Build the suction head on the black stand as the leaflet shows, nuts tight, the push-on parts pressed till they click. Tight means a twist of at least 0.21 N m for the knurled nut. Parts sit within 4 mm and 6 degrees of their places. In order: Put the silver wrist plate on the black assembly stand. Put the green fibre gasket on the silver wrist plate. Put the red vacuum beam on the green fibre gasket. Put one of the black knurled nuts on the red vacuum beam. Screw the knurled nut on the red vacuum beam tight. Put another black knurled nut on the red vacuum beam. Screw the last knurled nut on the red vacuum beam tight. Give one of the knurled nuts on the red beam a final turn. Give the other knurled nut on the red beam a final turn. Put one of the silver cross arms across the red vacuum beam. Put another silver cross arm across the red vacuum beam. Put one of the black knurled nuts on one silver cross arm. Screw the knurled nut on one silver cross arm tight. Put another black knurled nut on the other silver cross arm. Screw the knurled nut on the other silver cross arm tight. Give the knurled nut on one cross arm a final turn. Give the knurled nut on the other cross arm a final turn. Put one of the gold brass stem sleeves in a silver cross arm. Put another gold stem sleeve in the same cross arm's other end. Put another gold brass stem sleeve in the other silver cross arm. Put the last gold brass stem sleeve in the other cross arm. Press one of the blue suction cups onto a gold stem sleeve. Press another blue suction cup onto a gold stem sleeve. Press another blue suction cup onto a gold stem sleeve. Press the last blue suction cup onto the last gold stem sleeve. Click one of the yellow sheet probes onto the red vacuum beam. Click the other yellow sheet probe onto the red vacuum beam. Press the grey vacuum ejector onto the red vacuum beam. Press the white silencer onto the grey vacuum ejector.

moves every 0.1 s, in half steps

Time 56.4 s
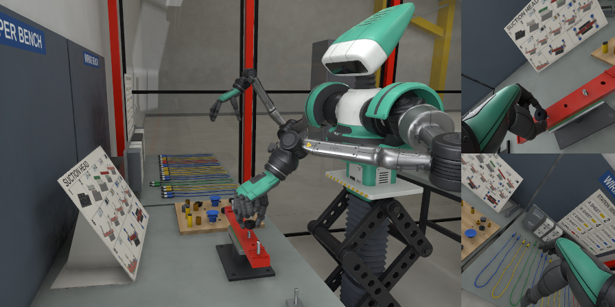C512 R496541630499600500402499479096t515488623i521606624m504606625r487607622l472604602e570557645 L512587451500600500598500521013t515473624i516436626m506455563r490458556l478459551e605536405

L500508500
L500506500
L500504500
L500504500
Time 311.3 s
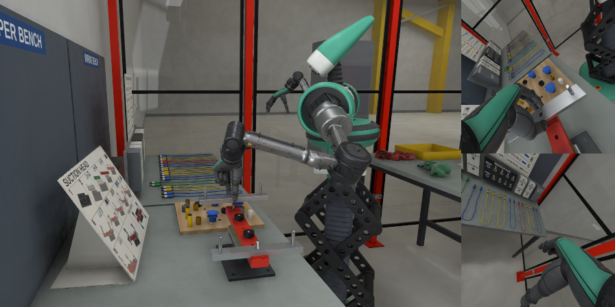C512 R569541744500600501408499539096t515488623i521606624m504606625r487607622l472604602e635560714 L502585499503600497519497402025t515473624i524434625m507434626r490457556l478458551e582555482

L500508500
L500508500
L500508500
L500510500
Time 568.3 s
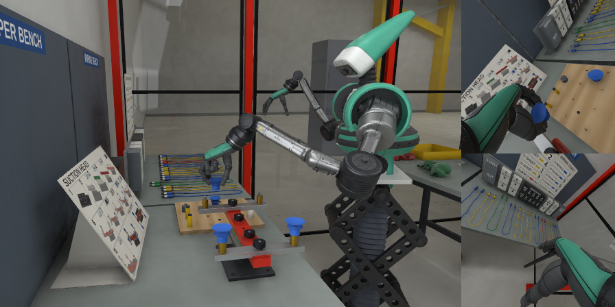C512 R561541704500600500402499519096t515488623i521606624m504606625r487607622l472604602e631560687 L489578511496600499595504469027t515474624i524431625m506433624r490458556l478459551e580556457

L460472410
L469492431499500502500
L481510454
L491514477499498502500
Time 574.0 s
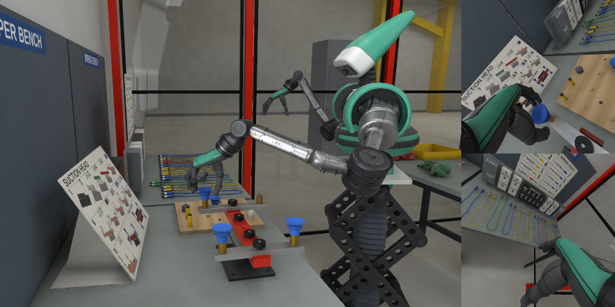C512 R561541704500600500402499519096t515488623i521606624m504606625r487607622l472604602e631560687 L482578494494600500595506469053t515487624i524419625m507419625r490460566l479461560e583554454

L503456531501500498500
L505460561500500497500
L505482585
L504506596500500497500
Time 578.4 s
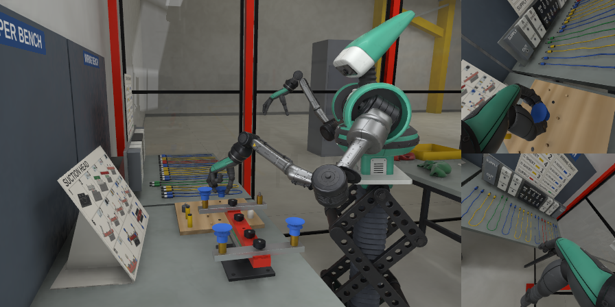C512 R561541704500600500402499519096t515488623i521606624m504606625r487607622l472604602e631560687 L494596550498600500591502459027t515474624i524431625m506433624r490460560l479460554e570570476

L553442417499524502500
L553444417500524500500
L554446415502524501500r500499498l500499499
L553450419502524501500
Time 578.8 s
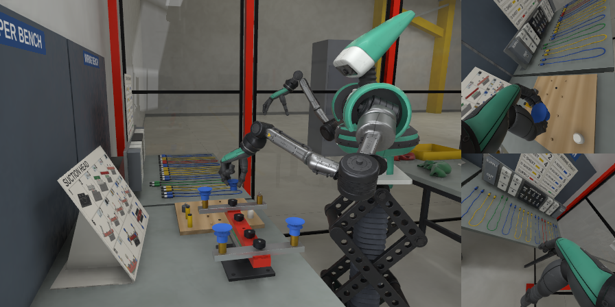C512 R561541704500600500402499519096t515488623i521606624m504606625r487607622l472604602e631560687 L505585532495600500583504444027t515474624i524431625m507433625r490459557l479460552e582556456

L544462437500518500500
L530474454500512500500r499499499l500499499
L521482468500510500500e536432472
L520482472500510500500e534482487
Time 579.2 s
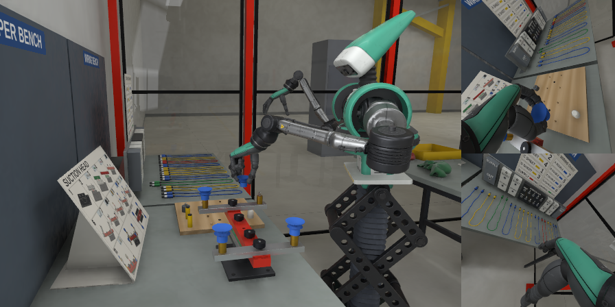C512 R561541704499600500402499519096t515488623i521606624m504606625r487607622l472604602e631560687 L512578521494600501576505435027t515474624i524431625m507433625r490458556l478459551e592537445

L523482469500510500500e538536498
L533480450500514500500
L544476427499518502500
L544490427499514502500
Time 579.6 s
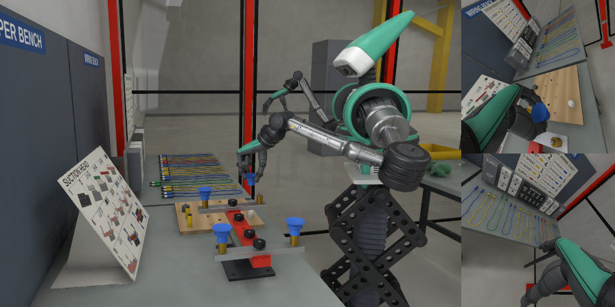C512 R561541704500600500402500519096t515488623i521606624m504606625r487607622l472604602e631560687 L517575513493600502571506429027t515474624i524431625m507433625r490458556l478458551e604552447

L534508445498508499500
L520514472
hold
L498500499
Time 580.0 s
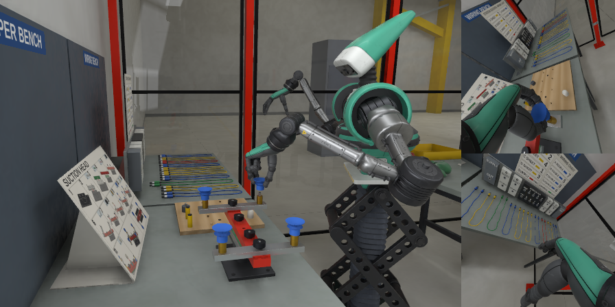C512 R561541704499600500402499519096t515488623i521606624m504606625r487607622l472604602e631560687 L523576504493600502567506426027t515474624i524431625m507433625r490458556l478458551e611559449

hold
hold
hold
hold
L500500500t503482495i498511497r500499500
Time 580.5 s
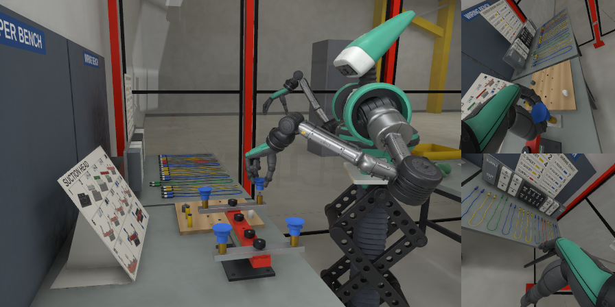C512 R561541704500600500402499519096t515488623i521606624m504606625r487607622l472604602e631560687 L523575503493600501567506426027t515474624i524431625m507433625r490458556l478458551e610558449

L498502499
L498504496
L499506494
L499506494
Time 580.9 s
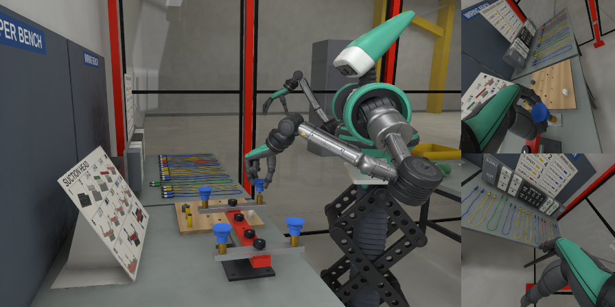C512 R561541704500600500402499519096t515488623i521606624m504606625r487607622l472604602e631560687 L523576503493600501567505426027t516474624i524431625m507433625r490457556l478458551e611559449

L500504497
L500504500
L500506500
L500506500
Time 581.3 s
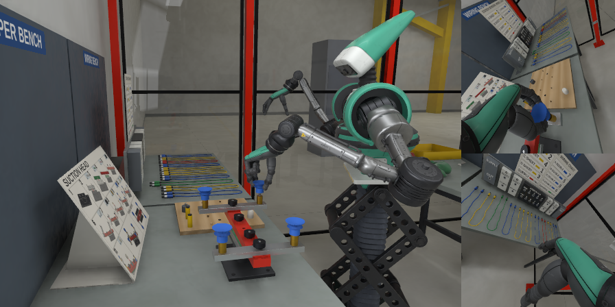C512 R561541704500600500402499519096t515488623i521606624m504606625r487607622l472604602e631560687 L523578502493600501567505426027t516474624i524431625m507433625r490457556l478458551e611559450

L500504500503500500500
L500504500
L500506500500500500500
L500508500
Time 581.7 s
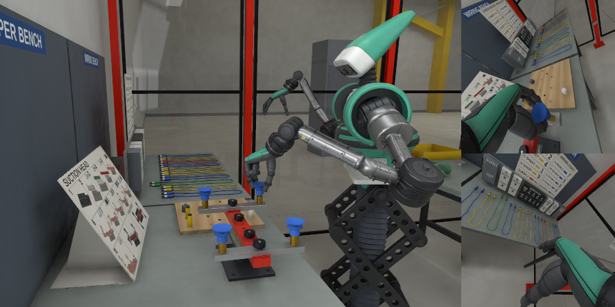C512 R561541704500600500402499519096t515488623i521606624m504606625r487607622l472604602e631560687 L523579502494600502567506426027t517474624i524431625m507433625r490457556l478458551e612560450

L500508500
L500506500
L500506500t500482495m499507498
L500506500
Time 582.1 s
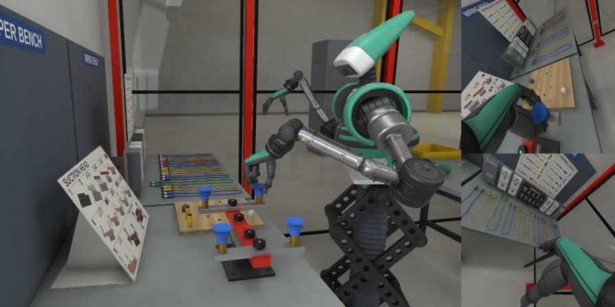C512 R561541704499600500402499519096t515488623i521606624m504606625r487607622l472604602e631560687 L523580502493600502567506426027t516474624i524431625m506433625r490457556l478458551e612560450

L500506500
hold
hold
L498500499
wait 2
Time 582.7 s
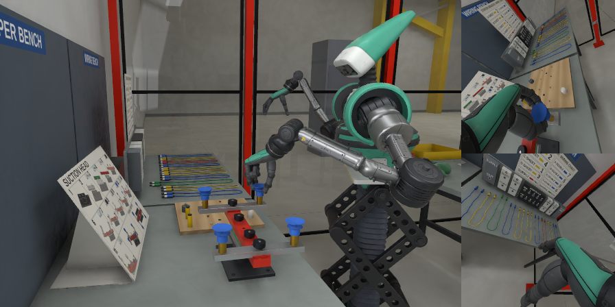C512 R561541704499600500402499519096t515488623i521606624m504606625r487607622l472604602e631560687 L523580503494600502567506426027t516474624i524431625m506433625r490457556l478458551e612560450

hold
L500500500
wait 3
Lt500485496i499509498m500505498
Lt500494498i500504499m500502499
Lt500501500i500499500m500499500
Lt500501500i500499500m500499500
Lt500501500i500498500m500498500
Lt500502500i500498500m500498500
Lt500504500i500496500m500495500
Lt500510500i500492500m500490500r500500503l501502503
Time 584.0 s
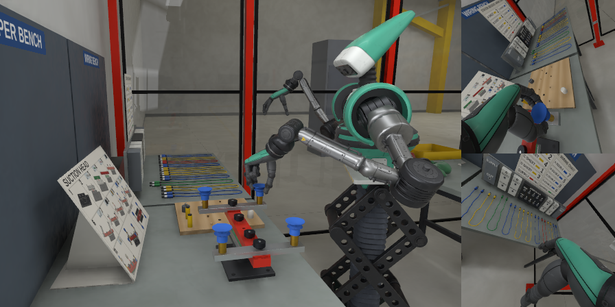C512 R561541704500600500402499519096t515488623i521606624m504606625r487607622l472604602e631560687 L523580503494600502567506426033t516477624i524428625m506430625r490457556l478458551e612560450

Lt499508500r500501504l501502505
Lr500502507l501502505
Lm500498500r500501504l500500502
Lr500500503l500500502
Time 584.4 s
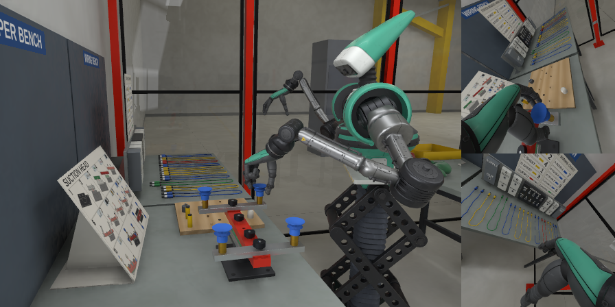C512 R561541704500600500402499519096t515488623i521606624m504606625r487607622l472604602e631560687 L523580503494600502567506426049t515485624i524421625m506421625r490459562l479461556e612560450

L500498500r500500502l500500502
L500490500r500500502
L500478500l500500502
L500468500r500501501
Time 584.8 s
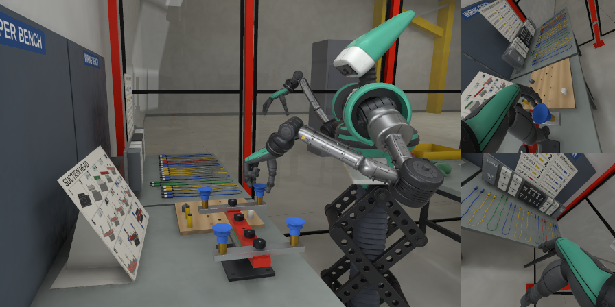C512 R561541704500600500402499519096t515488623i521606624m504606625r487607622l472604602e631560687 L523578503494600502567506426050t515486624i524421625m506421625r490459565l478461559e612560450

L500466500r500501501
L500478500r500501501
L500490500
hold
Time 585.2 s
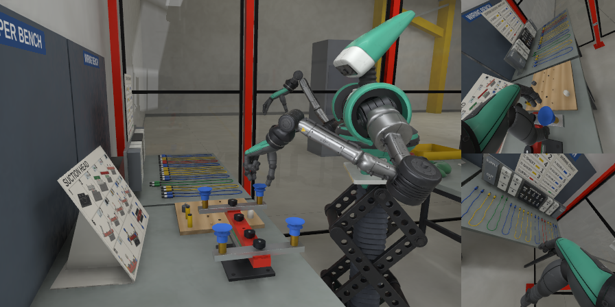C512 R561541704500600500402499519096t515488623i521606624m504606625r487607622l472604602e631560687 L523573503493600502567506426050t515486624i524421625m506421625r490460566l478461559e610558449

hold
hold
Le496516507
Le491536521
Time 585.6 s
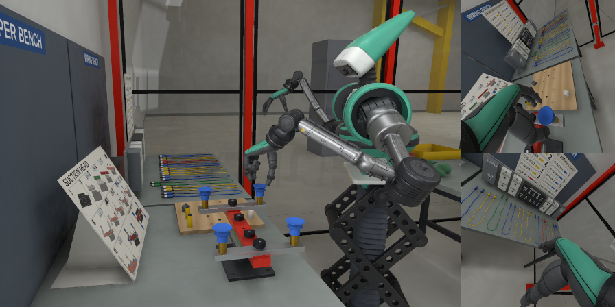C512 R561541704499600500402499519096t515488623i521606624m504606625r487607622l472604602e631560687 L523573502494600502567506426050t515486624i524421625m506421625r490460566l478461559e609559450

L500500500e486550530
Le484550536
Le485542531
hold
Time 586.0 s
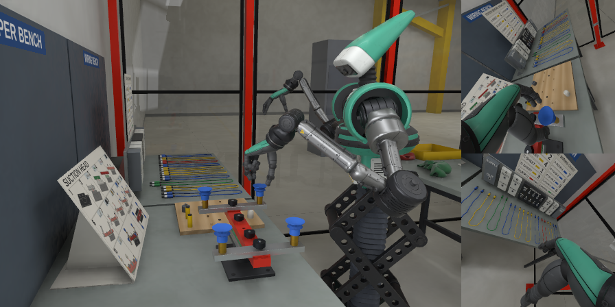C512 R561541704500600500402499519096t515488623i521606624m504606625r487607622l472604602e631560687 L523573503493600502567506426050t515486624i524421625m506421625r490460566l478461559e607569457

hold
hold
L481486492500496500500t500498500i500502500m500501500
L459472487500490500500t500493500i500507500m500506500
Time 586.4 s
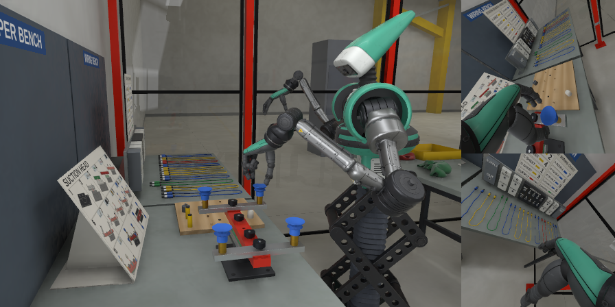C512 R561541704499600500402499519096t515488623i521606624m504606625r487607622l472604602e631560687 L520572502494600502568506427048t515485624i524422625m506421625r490460566l478461559e605569456

L436466486501478498500t500493501i500508501m500508501
L424466489500466497500t501491500i499504500m500503500r500500499l501500499
L414468494498460499500t500500501i500502500m500501500r500500501l501500500
L412474497500458500500t500497500i500504500m500505500r500500501e437446492
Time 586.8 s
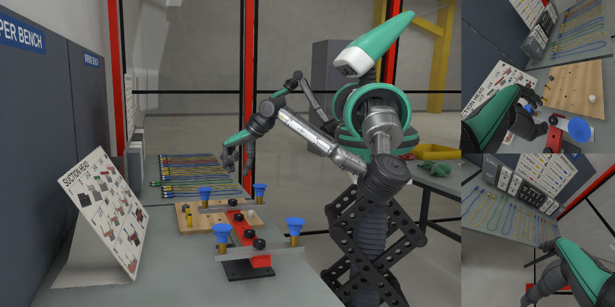C512 R561541704500600500402499519096t515488623i521606624m504606625r487607622l472604602e631560687 L504565500496600500584504445036t515478625i524428626m506427625r490460566l479461559e593558452

L409482500500458500500t500491498i500507499m500506499r500500499e434460505
L408490505500460500500t502476493i499513496m500512496r500500497l500500498e427480523
L407500509502460501500t500499500i500501500m500501500r500499500l500500501
L408510515502458501500t499508502i500496501r500500501l500500501
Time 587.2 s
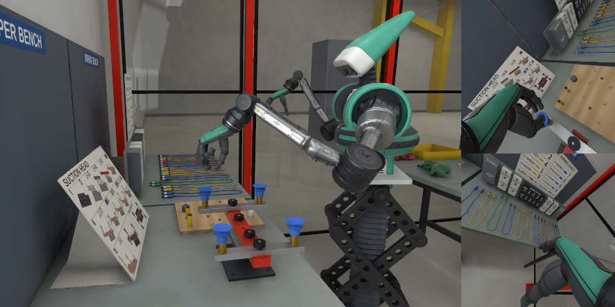C512 R561541704500600500402499519096t515488623i521606624m504606625r487607622l472604602e631560687 L485564501497600500596503472016t516466622i523436624m506435624r490460565l479461559e578553457

L412522519500458500500
L417532522500460500500
L427550526500460500500
L442564527500460500500
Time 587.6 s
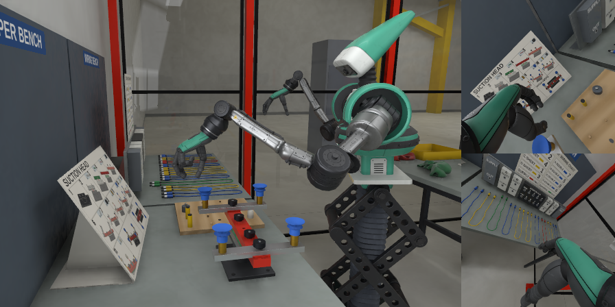C512 R561541704500600500402499519096t515488623i521606624m504606625r487607622l472604602e631560687 L470570505499600499600501498027t515474624i523432625m506432625r490460566l479461560e564556469

L462578528500460500500
L480584528502458501500
L500590526502460501500
L511588522500464500500
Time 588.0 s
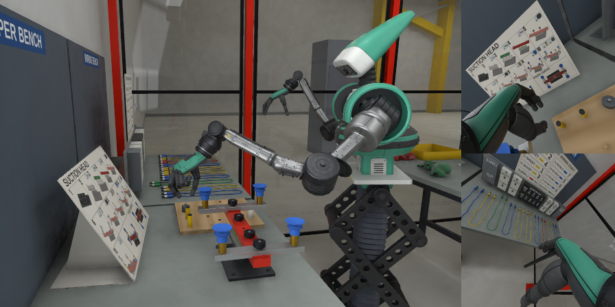C512 R561541704500600500402499519096t515488623i521606624m504606625r487607622l472604602e631560687 L465590511500600500595500530028t515475624i523432625m506432625r490460566l479461560e562562478

L516576518500476500500
L517558514500488500500
L512532507
hold
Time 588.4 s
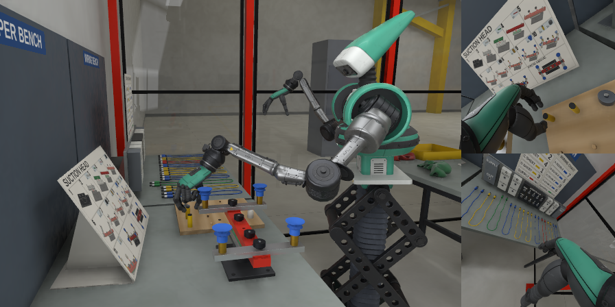C512 R561541704500600500402499519096t515488623i521606624m504606625r487607622l472604602e631560687 L468600513500600500593500538028t515475624i523432625m506432625r490460566l479461560e564568481

hold
hold
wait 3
L500516500
L498532499
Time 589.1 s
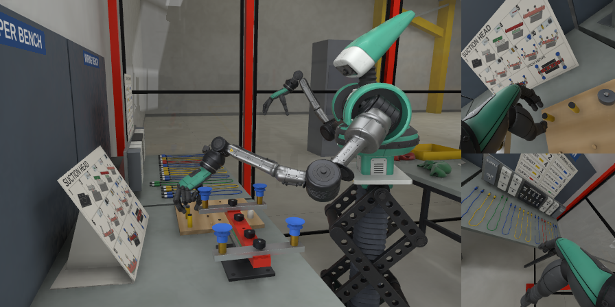C512 R561541704500600500402499519096t515488623i521606624m504606625r487607622l472604602e631560687 L468602513500600500593500538028t515475624i523432625m506432625r490460566l479461560e564568481

L500542500
L500540500
L500540500
L500534500
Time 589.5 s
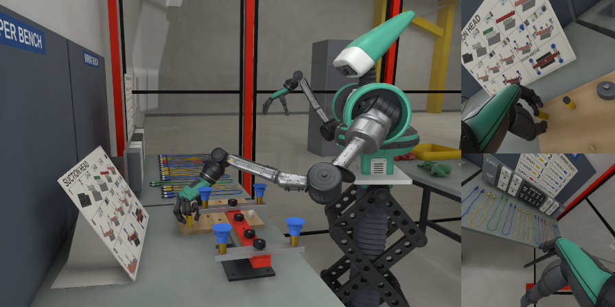C512 R561541704500600500402499519096t515488623i521606624m504606625r487607622l472604602e631560687 L468610513500600500593500537028t515475624i523432625m506432625r490460566l479461560e566570482

L501520498
hold
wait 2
L500500500t500495500i500504500m500504500
hold
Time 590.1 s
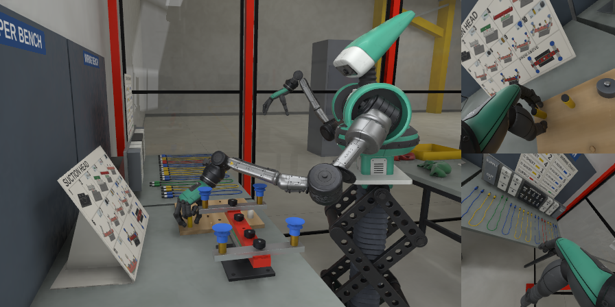C512 R561541704500600500402499519096t515488623i521606624m504606625r487607622l472604602e631560687 L468612513500600500593500538026t515474624i523433625m506433625r490460566l479461560e566571482

Lt500495500i500504500m500504500
Lt500496500i500504500m500504500
Lt500497500i500504500m500504500
Lt500496500i500504500m500504500
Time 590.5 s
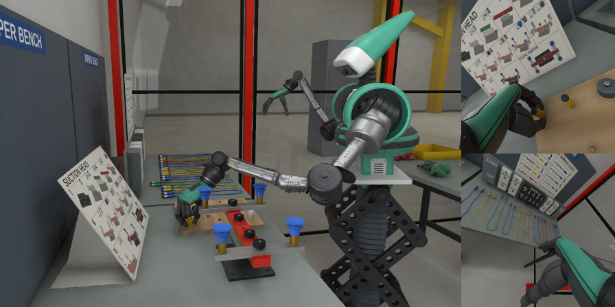C512 R561541704500600500402499519096t515488623i521606624m504606625r487607622l472604602e631560687 L468612513500600500593500538014t515468624i523439625m506439625r490460566l479461560e566571482

Lt500496500i500504500m500504500
Lt500501500m500502500
Lt501495498i500502499m500501499r500500499l500500499
Lt501490496i499503498m500503498r500500497l500500497
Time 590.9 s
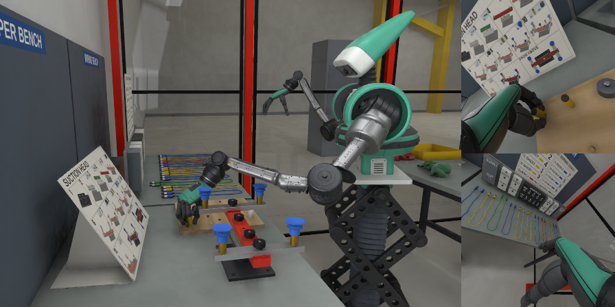C512 R561541704500600500402499519096t515488623i521606624m504606625r487607622l472604602e631560687 L468612513500600500593500538011t515467624i524441625m506442625r490460566l479461559e566571482

Lt502486496i499505498m500504498l501500497
Lm500505498r500500497
Lt501489497i499507498r500500497l501499498
Ll500500498
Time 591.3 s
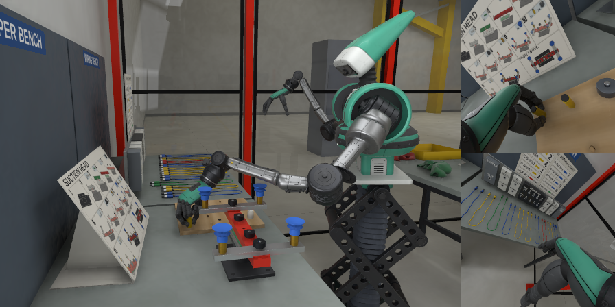C512 R561541704500600500402499519096t515488623i521606624m504606625r487607622l472604602e631560687 L468612513500600500593500538008t515464624i524440625m506442624r490460562l479460556e566571482

Lm500505498r500500497l500500498
Ll500500498
L500496500r500499497l500499498
L500476500
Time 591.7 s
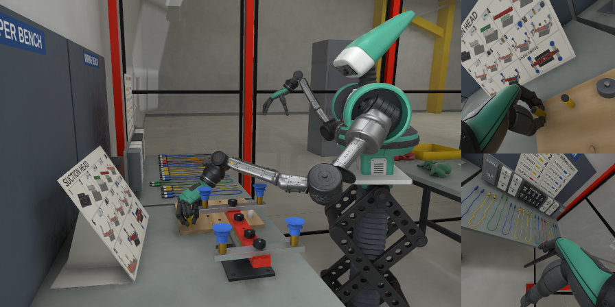C512 R561541704500600500402499519096t515488623i521606624m504606625r487607622l472604602e631560687 L468612513500600500593500538008t515464624i524441625m506442624r490460558l479460553e566571482

L500450500l500499498
L500420500r499499498e485474490
L500400500
L500390500
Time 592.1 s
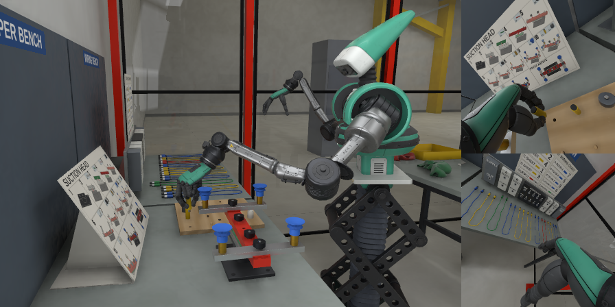C512 R561541704500600500402499519096t515488623i521606624m504606625r487607622l472604602e631560687 L468594513500600500593500538008t515464624i524441625m506442624r490459556l478459551e564567480

L501390498t501488496i499508498m500506498r500498499l500499499
L509390489t501487495
L519396474500504500500t501487496i498508497
L532412451500506500500t501489496i498507497
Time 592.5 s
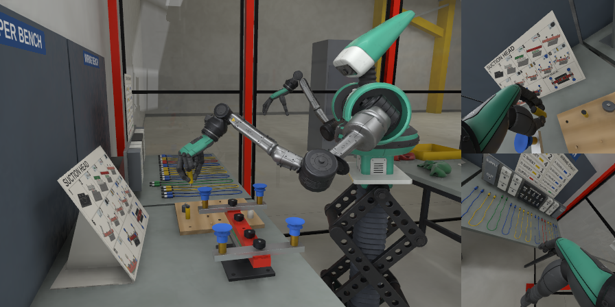C512 R561541704500600500402500519096t515488623i521606624m504606625r487607622l472604602e631560687 L470572509499600500593501536008t515464624i524441625m507442625r490457556l478458551e560560479

L546432432498506499500t502487496i498508497m499507497
L556454416498506499500e547478430
L559470409500506500500
L562484406500506500500m500506497
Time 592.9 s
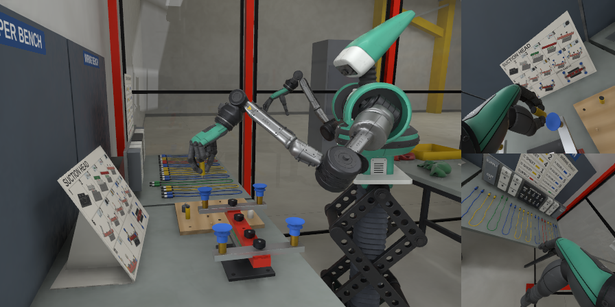C512 R561541704500600500402499519096t515488623i521606624m504606625r487607622l472604602e631560687 L480563494499600499595501533007t515464624i524441625m506443625r490457556l478458550e569556465

L562496406500506500500
L561502407498508499500
L561506410498508499500e589494454
L560512412500506500500e579524479
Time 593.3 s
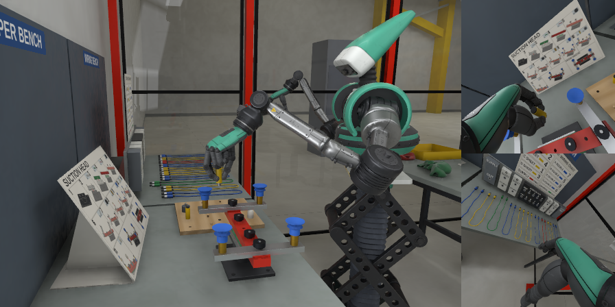C512 R561541704499600500402499519096t515488623i521606624m504606625r487607622l472604602e631560687 L494564472498600499596502527008t515465624i524441625m506443625r490457556l478458550e588552452

L561518410500506500500
L561522407498506499500
L562528406498506499500
L561534407498504499500
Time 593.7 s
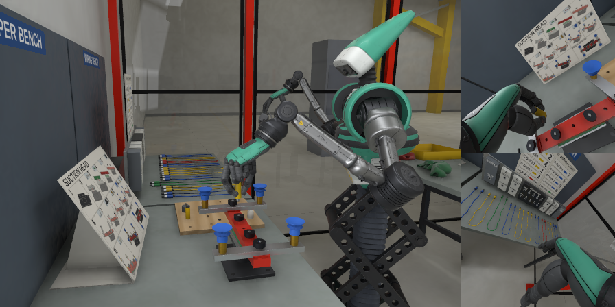C512 R561541704499600500402499519096t515488623i521606624m504606625r487607622l472604602e631560687 L507568452497600499597503523008t515465624i524441625m506443625r490457556l478458550e602563453

L555544414498504499500
L541564438
L525582461
L511576483
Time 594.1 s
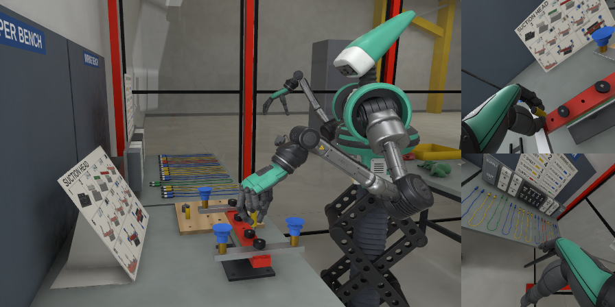C512 R561541704499600500402499519096t515488623i521606624m504606625r487607622l472604602e631560687 L514580441498600499598503521008t515465624i524441625m506443625r490457556l478458550e612572458

L504558495t500491497i499506498m500503498
L500532500
L499512502
hold
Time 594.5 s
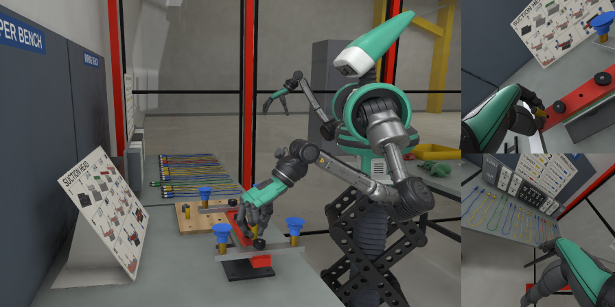C512 R561541704500600500402499519096t515488623i521606624m504606625r487607622l472604602e631560687 L514588440498600498598502521008t515465624i524441625m506442624r490457556l478458550e614574460

L500500500
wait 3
L500502500500500503500
L501506498503500505500
L503508500505500507500
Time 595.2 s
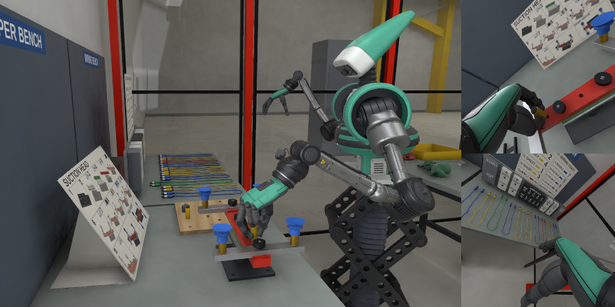C512 R561541704500600500402499519096t515488623i521606624m504606625r487607622l472604602e631560687 L514589440496600499598504521008t515465624i524441625m506442624r490457556l478458550e615575461

L501508498
L500506500t502491497
hold
L499504502
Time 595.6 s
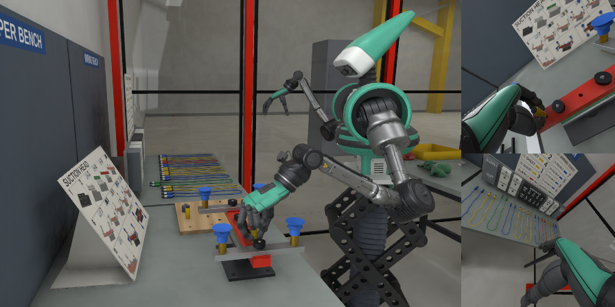C512 R561541704499600500402499519096t515488623i521606624m504606625r487607622l472604602e631560687 L514590440494600500598505521008t515465624i524441625m506442624r490457556l478458550e615576462

L500506500
L500508500
L500500500t502489497i499507498m500505499
hold
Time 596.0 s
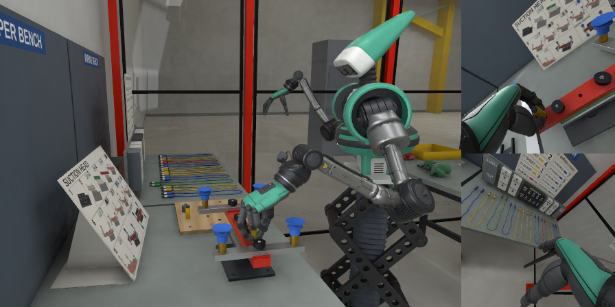C512 R561541704499600500402499519096t515488623i521606624m504606625r487607622l472604602e631560687 L514590440494600500598506521008t515465624i524441625m506442624r490457556l478458550e615576462

hold
hold
hold
hold
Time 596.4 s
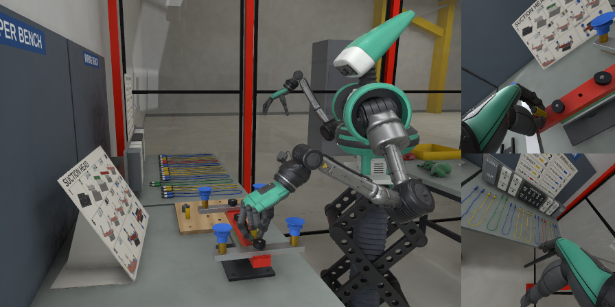C512 R561541704500600500402499519096t515488623i521606624m504606625r487607622l472604602e631560687 L514590440494600501598505521008t516465624i524442625m506443625r490457556l478458550e615576462

L500498500
L500494500
L501494498
L503494500500502503500
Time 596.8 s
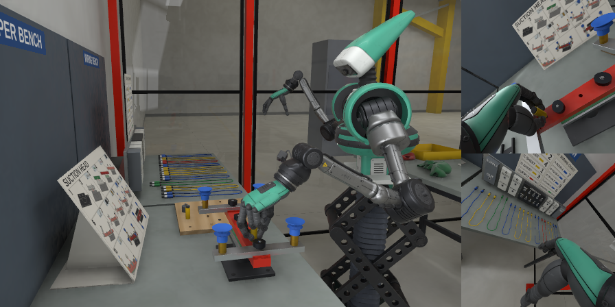C512 R561541704500600500402499519096t515488623i521606624m504606625r487607622l472604602e631560687 L514589440494600500598505521008t516465624i524441625m506443625r490457556l478458550e615576462

L503498500
L502502501502500501500
L500504500
L500506500
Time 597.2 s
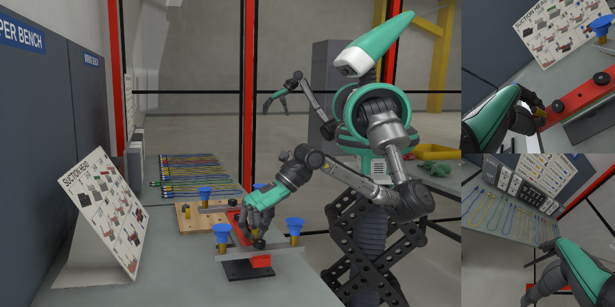C512 R561541704500600500402499519096t515488623i521606624m504606625r487607622l472604602e631560687 L515589440493600501598506521008t516465624i524441625m506443625r490457556l478458550e616577463

hold
L500506500
hold
hold
